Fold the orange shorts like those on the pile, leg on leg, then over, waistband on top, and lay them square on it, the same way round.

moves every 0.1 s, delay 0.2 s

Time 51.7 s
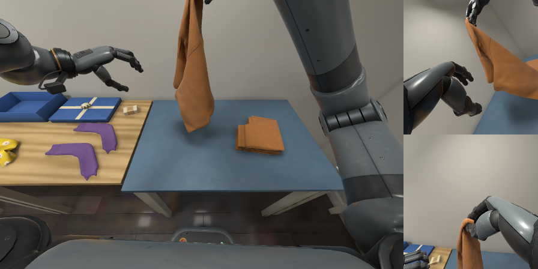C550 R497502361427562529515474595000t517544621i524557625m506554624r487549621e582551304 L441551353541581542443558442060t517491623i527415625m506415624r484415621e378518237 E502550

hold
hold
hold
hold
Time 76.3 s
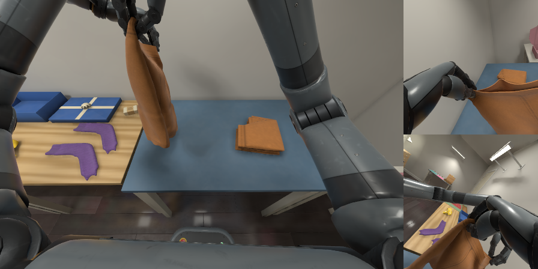C550 R464517328452588503413452506000t517544621i524556625m506554624r487549621e566553309 L457535374537592489425522438000t515458624i524446625m506446626r487452621e394540292 E502550

R489509496 L494494503507506505500
R489509496500500499500 L494495502506506504500
R490509496500500499500 L494495502506506504500
R489509495500500498500 L494495501507506504500
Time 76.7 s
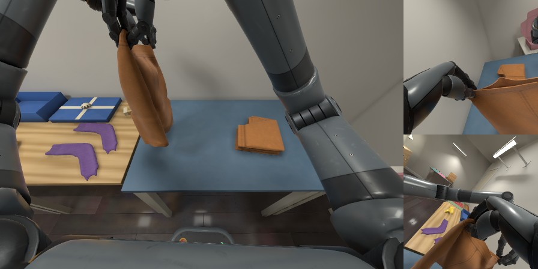C550 R460521327454589503412453506000t517544621i524556625m506554624r487549621e564553309 L455533375530595494419522446000t515458624i524446625m506446626r487452621e396538294 E502550

R490509495 L494495501506505504500
R490509495499500499500 L494496501505505503500
R491508496499500499500 L495496502506505503500
R491508496500500499500 L496496502506505503500
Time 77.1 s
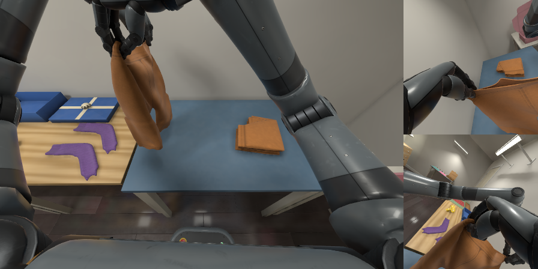C550 R455525325456590503411455507000t517544621i524556625m506554624r487549621e562554309 L452532376525597500414522455000t515458624i524446625m506446626r487452621e397537295 E502550

R491508495500500499500 L496496501505505503500
R492507495 L496496501504504503500
R493506495500499499500 L496497501504503503500
R495504496 L498499502503502502500
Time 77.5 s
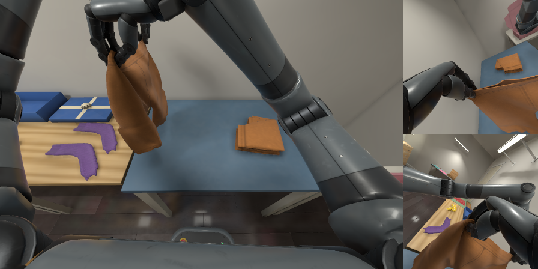C550 R451528324457590503410457507000t517544621i524556625m506554624r487549621e560555309 L450530376521598506410521463000t515458624i524446625m506446626r487452621e398536295 E502550

R498501497
R500500497499500500500
hold
hold
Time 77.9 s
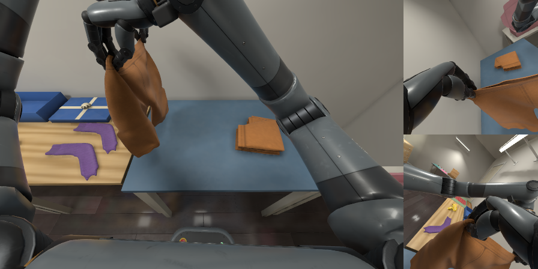C550 R450530324458590504410457507000t517544621i524556625m506554624r487548621e559555309 L449530376519598508408521465000t515458624i524446625m506446626r487452621e398536295 E502550

L500499501
hold
hold
R500499497
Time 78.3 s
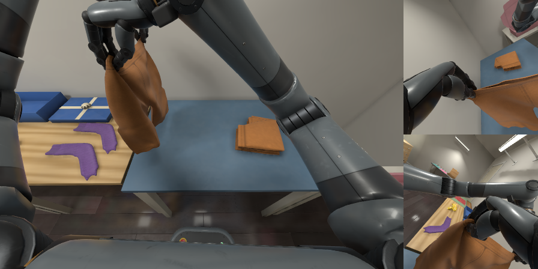C550 R450530324458590504410457507000t517544621i524556625m506554624r487548621e560555309 L449530376519598508408521465000t515458624i524446625m506446626r487452621e398536295 E502550

hold
hold
hold
hold
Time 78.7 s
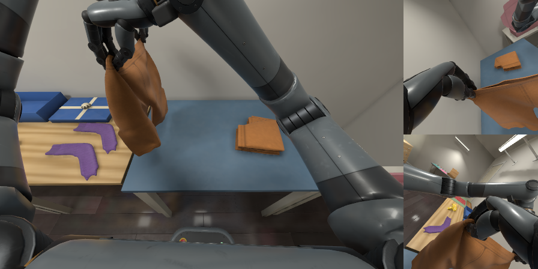C550 R450530324458590504410457507000t517544621i524556625m506554624r487548621e559555309 L449530376519598508408521465000t515458624i524446625m506446626r487452621e398536295 E502550

hold
hold
hold
hold
hold
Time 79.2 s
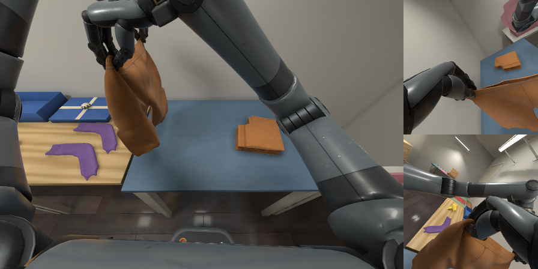C550 R450530324458590504410457507000t517544621i524556625m506554624r487548621e559555309 L449530376519598508408521465000t515458624i524446625m506446626r487452621e398536295 E502550

hold
hold
hold
hold
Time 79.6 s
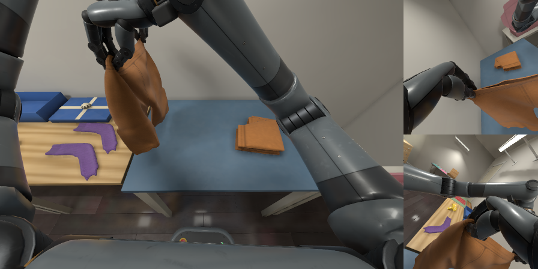C550 R450530324458590504410457507000t517544621i524556625m506554624r487548621e559555309 L449530376519598508408521465000t515458624i524446625m506446626r487452621e398536295 E502550

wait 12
R493502497 L494502501
R486504498 L487504501
R482506499 L482507501
R481508499 L482508500
R482509498499499500500 L483509500
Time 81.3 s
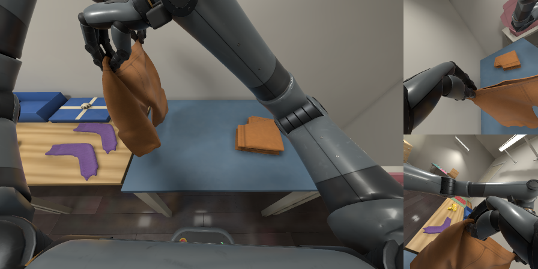C550 R447531324458591503410458507000t517544621i524556625m506554624r487548621e556554310 L445531376519598508408521465000t515458624i524446625m506446626r487452621e396536294 E502550

R483510498 L484510500e493501494
R483512499500499500500 L483512500499500500500
R482514499 L482514500
R482517498 L482517500499500501500
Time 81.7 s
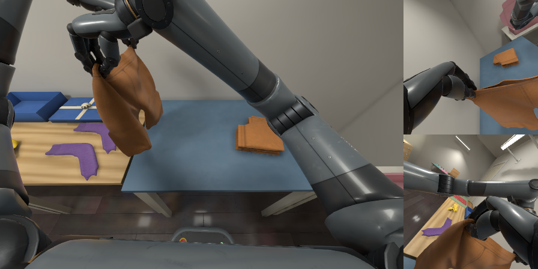C550 R439535324458591503410458507000t517544621i524556625m506554624r487548621e551555309 L438535376519598508409521465000t515458624i524446625m506446626r487452621e393538291 E502550

R484519498 L484519501499500502500
R492519498 L492519501499500503500
R501519498 L502518500
R510519498 L511519500499499502500
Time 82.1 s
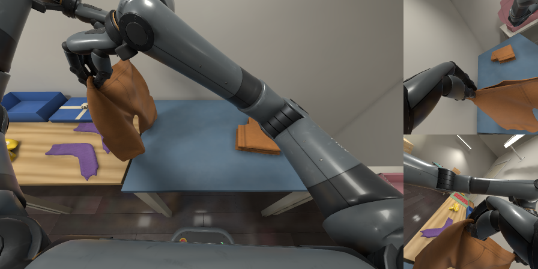C550 R432542324458591503409458506000t517544621i524556625m506554624r487548621e549558309 L431543376517598506408518465000t515458624i524446625m506446626r487452621e392540290 E502550

R517518499 L518518501499499502500
R523518499 L524518501500500503500
R527519499 L528518501500500502500
R529519499 L530519501499500502500e504505505
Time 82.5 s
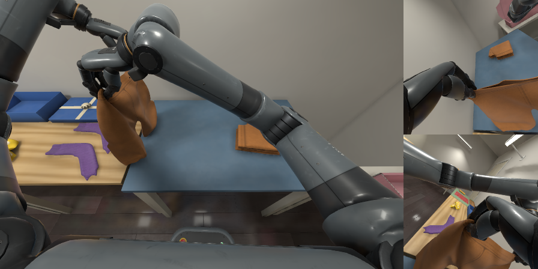C550 R437550324458591503410458506000t517544621i524556625m506554624r487548621e555565307 L436550376514599505408515464000t515458624i524446625m506446626r487452621e391544289 E502550

R529519499e528514492 L530519501499500502500e504504505
R527520499 L528519501500500502500
R525520499 L526520500500500502500
R524521499 L525521500
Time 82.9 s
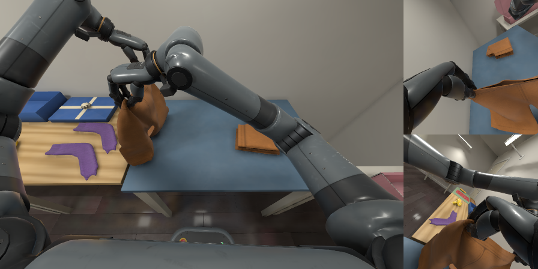C550 R449559324457590503410457506000t517544621i524556625m506554624r487548621e567572304 L448559376510599504407511465000t515458624i524446625m506446626r487452621e392546291 E502550

R524521499 L525520501499499501500
R525521499 L524521501
R525521499 L525521500500500501500
R524521499 L525521500500500501500
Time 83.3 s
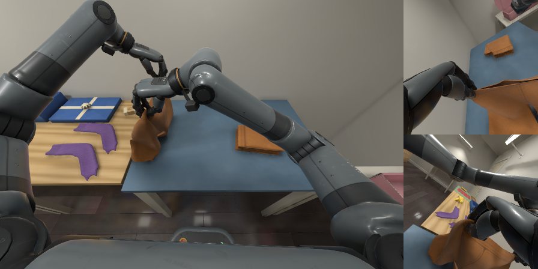C550 R459568324457590503410457506000t517544621i524556625m506554624r487548621e577579298 L458568377508600503407508464000t515458624i524446625m506446626r487452621e395550294 E502550

R524521499 L525521501500500501500
R525522499 L524521501500500501500
R524522499 L524521500499500502500
R524522499 L524521500e510506507
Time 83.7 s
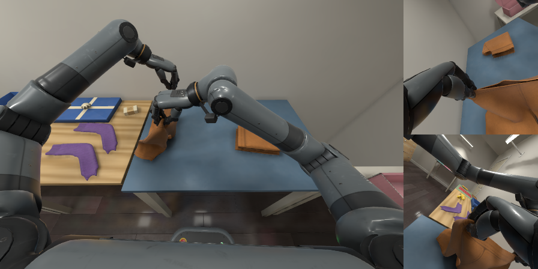C550 R469577325457590503410457506000t517544621i524556625m506554624r487548621e586584291 L468577377506600502407506464000t515458624i524446625m506446626r487452621e399554296 E502550

R524521499 L524520501500500501500e510504507
R523521499 L524520501500500501500
R523521499 L522519501
R523521499 L522520500500500501500
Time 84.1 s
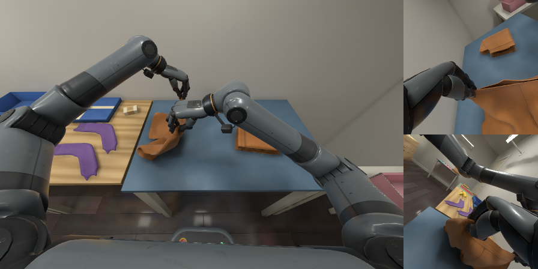C550 R479585325457590503410457506000t517544621i524556625m506554624r487548621e594587283 L479586377504600501407504465000t515458624i524446625m506446626r487452621e403556300 E502550

R522520499 L521520500500500501500
R521520499 L520519500500500502500
R520520499 L520519501
R520520499499499499500 L520518501500500501500
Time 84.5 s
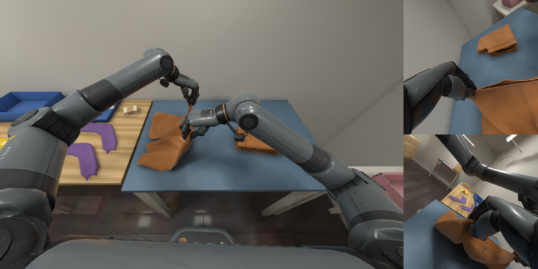C550 R489594325457590503410457506000t517544621i524556625m506554624r487548621e600589275 L488594377502600500407502465000t514458624i524446625m506446626r487452621e409559302 E502550

R519519499 L518518500500500502500
R518519499 L517518501500500502500
R518519499 L517517501499500502500
R517519499 L517517501499500502500
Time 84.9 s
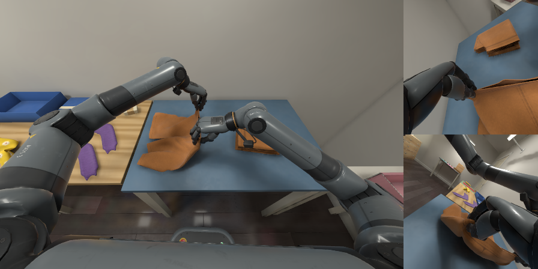C550 R498603325458591503410458506000t517544621i524556625m506554624r487548621e605590268 L497604377499600500407499465000t514457624i524446625m506446626r487452621e415563305 E502550

R517518499 L516516500500500502500
R516517499 L514515500500500502500
R514516498 L513514501500500502500
R513516499 L513514501500500502500
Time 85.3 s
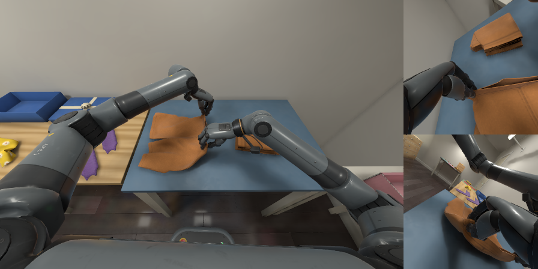C550 R504610325458591503410458506000t517544621i524556625m506554624r487548621e607591262 L503610377496600498407496465000t514457624i524446625m506446626r487452621e421565307 E502550

R513515499 L513514501499500502500
R513514499 L512513501
R511513499 L510512501500500501500
R507508498 L506507500
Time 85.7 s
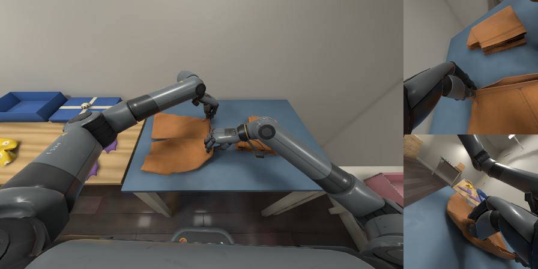C550 R509616325458591503410458506000t517544621i524556625m506554624r487548621e609592258 L509616377493600497407492465000t514457624i524446625m506446626r487452621e428567308 E502550

hold
hold
R500501499
L500500501500500501500
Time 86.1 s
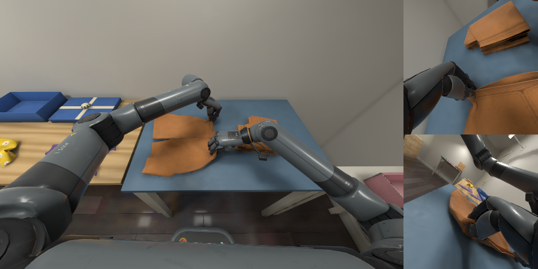C550 R511619325458591503410458506000t517544621i524556625m506554624r487548621e609592257 L511619377493600497407492465000t514457624i524446625m506446626r487452621e429567308 E502550

R502502499499501500500 L501502501499500502500
R503503499500503500500 L503504500499500503500
R504505499500504500500 L504505500499500504500
R505505499499505500500 L505505500499500504500
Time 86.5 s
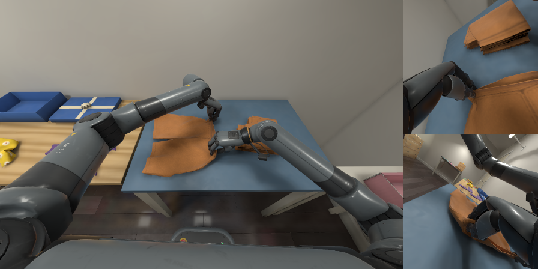C550 R512619325458591503410458507000t517544621i524556625m506554624r487548621e610592256 L511620377491599496407490465000t514457624i524446625m506446626r487452621e431567309 E502550

R505505500499504499500 L505505500498500504500
R504505500500503499500 L504506500498499504500
R502504499500502500500 L503504500
L501501501500500501500
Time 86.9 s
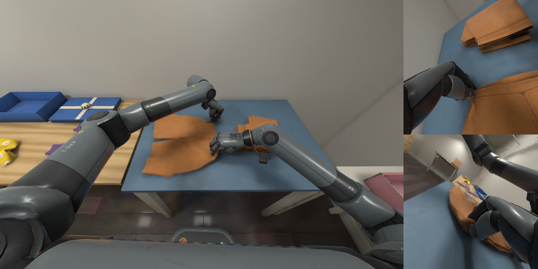C550 R514621326458591506410458513000t517544621i524556625m506554624r487548621e611592253 L513622377485599494408484465000t514457624i524446625m506446626r487452621e436566310 E502550

hold
hold
L500500500t507462481
L500500500t505475489i499513494m500507495r500495501
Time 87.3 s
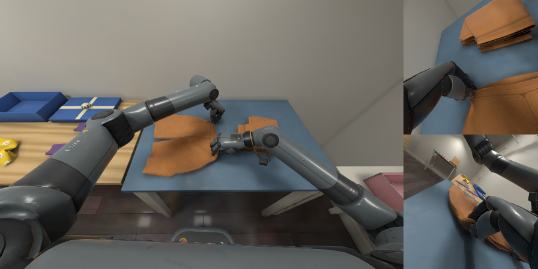C550 R514621326458591507411458514000t517544621i524556625m506554624r487548621e611592252 L514623377483598493408482465000t514457624i524446625m506446626r487452621e437566310 E502550

Lt503499497i501494499m500494498r499490500
Lt502518500i501485500m500490498r498481500
Lt502521500i502483500m500487499r499486500
Lt501522499i501486499m500488499r499492499
Lt500510499m500493500r499493500
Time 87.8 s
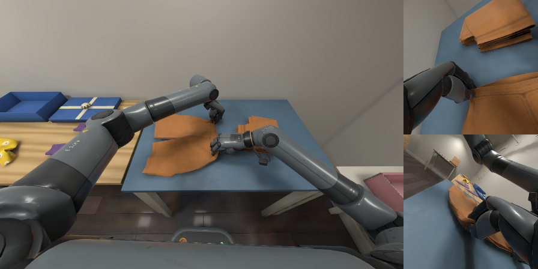C550 R514621325458591506411458514000t517544621i524556625m506554624r487548621e611592252 L514623377483598494408482464009t517464624i525438625m506439624r486439621e437566310 E502550

Lt500502499m500498500
Lt500498500
Li500499501r500499500
hold
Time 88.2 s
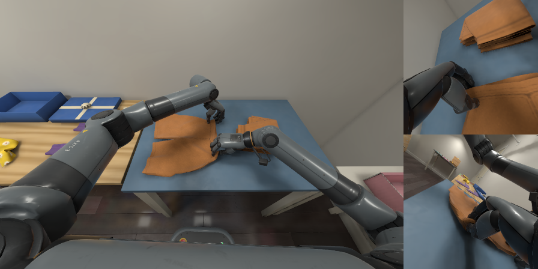C550 R514622325458591506410458514000t517544621i524556625m506554624r487548621e611592252 L514623377483598493408482465033t517478623i526428624m506430624r485430621e437566310 E502550

hold
L501495501t500501500m500499500r500499500
L503489501t500502500i500498500m500498500r500497500e501492502
L503484501i500499500e500490502
L501483500500500499500t500502500m500498500e498491502
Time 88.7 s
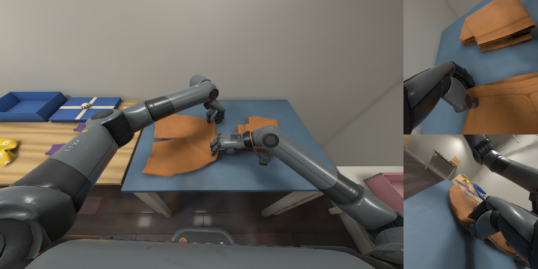C550 R514622325458591506410458514000t517544621i524556625m506554624r487548621e611592252 L514621378483598493408482465032t517477623i526428625m506430624r485429621e437565311 E502550

R500500500 L499481500501499497500
L496481499502497495500t500502500i500499500m500498500r500499500
L493481497503497494500
L490482495503497494500m500498500r500498500
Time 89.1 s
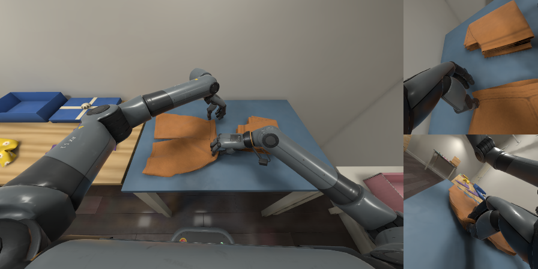C550 R514622325458591506410458514000t517544621i524556625m506554624r487548621e611592252 L514614378486599495408485463036t517479623i526427625m506427624r485427621e433562311 E502550

L488483494502497494500m500499500r500499500
L487485494502497494500t500501500i500499500m500499500r500499500
L487487495502498495500
L489490495501498496500
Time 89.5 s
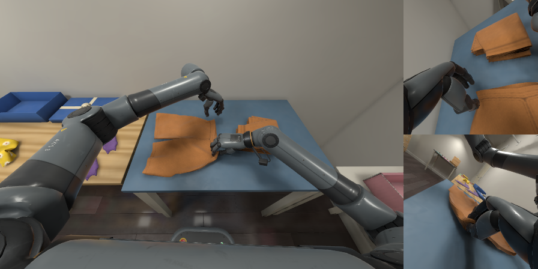C550 R514622325458591506410458514000t517544621i524556625m506554624r487548621e611592252 L510606376495600498409495459038t517480623i526426625m506425624r485425621e422563308 E502550

L494494496
hold
L500500500
hold
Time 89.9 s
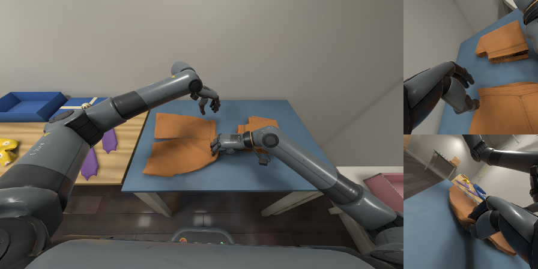C550 R514622326458591506410458514000t517544621i524556625m506554624r487548621e611592252 L507602374500600500410500456039t517481623i526425625m506425625r485425621e418563306 E502550

L498499500
L492497496501501499500
L485496492r500499500
L480495489501500498500
